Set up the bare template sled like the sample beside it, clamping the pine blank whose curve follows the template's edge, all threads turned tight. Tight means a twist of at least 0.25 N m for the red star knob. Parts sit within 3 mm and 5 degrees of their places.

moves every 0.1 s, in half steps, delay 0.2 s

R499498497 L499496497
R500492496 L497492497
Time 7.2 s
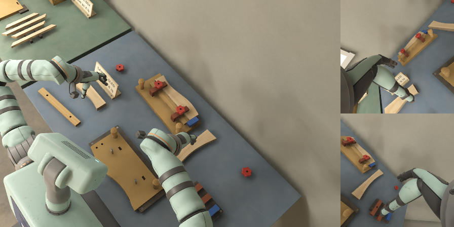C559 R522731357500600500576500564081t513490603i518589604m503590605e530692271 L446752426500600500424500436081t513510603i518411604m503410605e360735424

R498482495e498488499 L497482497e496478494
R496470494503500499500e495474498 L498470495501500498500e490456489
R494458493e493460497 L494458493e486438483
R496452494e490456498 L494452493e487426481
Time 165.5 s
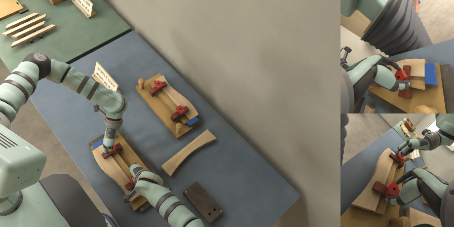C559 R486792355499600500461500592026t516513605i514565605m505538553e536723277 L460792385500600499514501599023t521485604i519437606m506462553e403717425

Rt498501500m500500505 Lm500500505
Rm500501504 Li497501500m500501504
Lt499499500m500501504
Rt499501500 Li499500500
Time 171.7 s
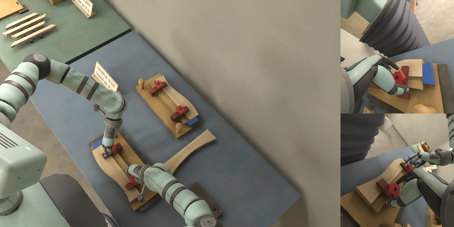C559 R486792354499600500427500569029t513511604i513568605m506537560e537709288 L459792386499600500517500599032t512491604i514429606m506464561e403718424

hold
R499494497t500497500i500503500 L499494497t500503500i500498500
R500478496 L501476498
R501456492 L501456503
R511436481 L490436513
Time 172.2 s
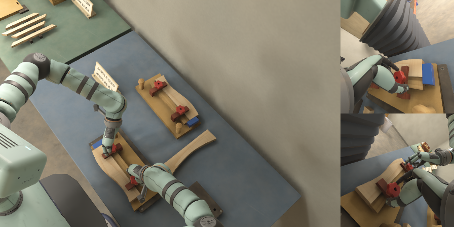C559 R486792355499600500427500569029t513510604i513568605m506536562e537709288 L459792386499600500517500599029t513489605i513432606m506464562e402718425

R520422469 L476422524
R528418462 L468418534
R529422458 L466422538500500500500
R528434460 L470432533
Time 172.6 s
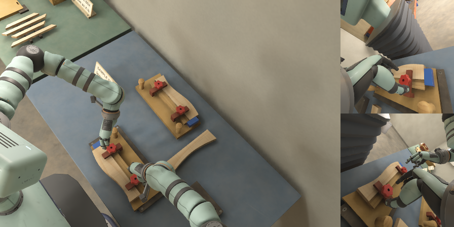C559 R489779351500600500427500569033t512508604i513570605m506536562e539699282 L457779389500600500517500599032t513492605i513430606m506464562e398710427

R525444467 L475444528
R518458475 L480460522
R512470483 L487470514
R506484492 L492484508
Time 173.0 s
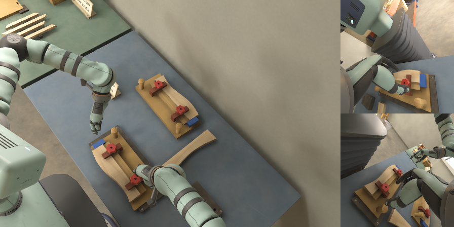C559 R495765343500600500427500569033t512508604i513570605m506536562e541690269 L450765397500600500517500599032t513492605i513430606m506464562e389700428

L497494501
R499498497
hold
hold
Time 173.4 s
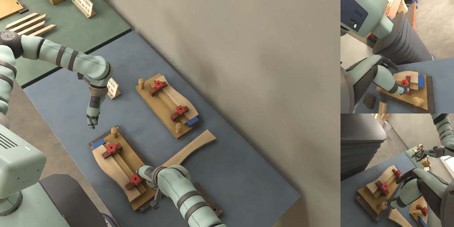C559 R497761341500600500427500569033t512508604i513570605m506536562e541688265 L449761399500600500517500599032t513492605i513430606m506464562e387697428

hold
hold
hold
hold
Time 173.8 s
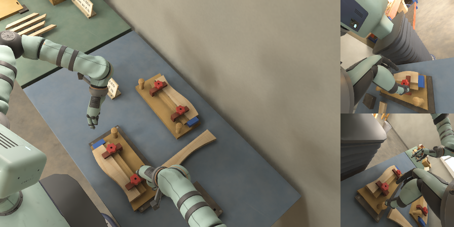C559 R497761341499600500427500569033t512508604i513570605m506536562e541688265 L449761399500600500517500599032t513492605i513430606m506464562e387697428

hold
hold
hold
hold
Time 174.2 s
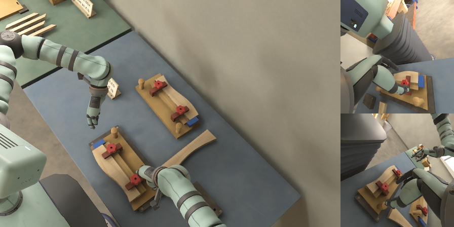C559 R497761341499600500427500569033t512508604i513570605m506536562e541688265 L449761399500600500517500599032t513492605i513430606m506464562e387697428

done
